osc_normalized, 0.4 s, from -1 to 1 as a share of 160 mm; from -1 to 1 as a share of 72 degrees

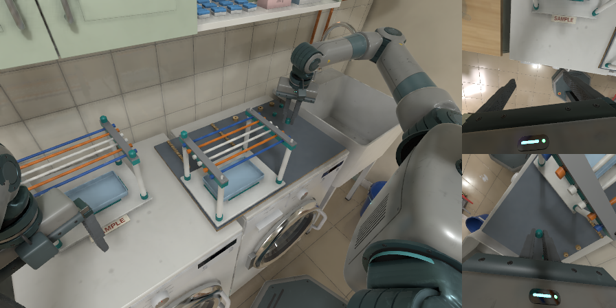R 465 -353 182, 5 -16 -99, 94 33 0, 19. L 532 434 265, 0 0 -100, 0 -100 0, 128. Base. Camera 232 421 736, 37 -61 -70, -81 -58 7

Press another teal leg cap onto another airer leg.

[0.337, 0.302, 0.338, -0.007, -0.003, 0.156, 1.00, 0.000, 0.000, 0.000, 0.000, 0.000, 0.000, -1.00, 0.000, 0.000, 0.000]
